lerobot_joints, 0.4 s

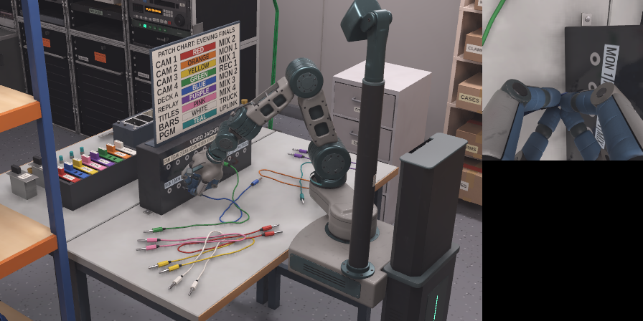R joints 29 -76 11 127 24 16 79, 578 116 942, 55 1 -83, 60 -70 39, 6, tips 0 -16 156, 9 0 153, 0 9 153, -16 0 156. Torso joints 581. Base. Camera -863 1605 2016, 58 -69 -43, -77 -64 0
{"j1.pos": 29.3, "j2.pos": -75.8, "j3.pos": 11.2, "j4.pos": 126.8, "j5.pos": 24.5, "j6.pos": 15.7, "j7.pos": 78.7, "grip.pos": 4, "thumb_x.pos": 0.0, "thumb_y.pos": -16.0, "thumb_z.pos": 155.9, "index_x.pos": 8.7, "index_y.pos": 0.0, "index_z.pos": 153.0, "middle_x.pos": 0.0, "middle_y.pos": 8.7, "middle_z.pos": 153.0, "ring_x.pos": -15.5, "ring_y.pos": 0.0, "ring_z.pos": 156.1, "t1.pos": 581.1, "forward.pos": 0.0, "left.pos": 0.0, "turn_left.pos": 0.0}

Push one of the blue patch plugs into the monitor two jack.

{"j1.pos": 28.5, "j2.pos": -73.5, "j3.pos": 13.2, "j4.pos": 123.9, "j5.pos": 24.5, "j6.pos": 16.3, "j7.pos": 78.2, "grip.pos": 0, "thumb_x.pos": 0.0, "thumb_y.pos": 4.4, "thumb_z.pos": 144.1, "index_x.pos": -13.8, "index_y.pos": 0.0, "index_z.pos": 136.6, "middle_x.pos": 0.0, "middle_y.pos": -14.9, "middle_z.pos": 136.2, "ring_x.pos": 15.2, "ring_y.pos": 0.0, "ring_z.pos": 134.2, "t1.pos": 581.1, "forward.pos": 0.0, "left.pos": 0.0, "turn_left.pos": 0.0}
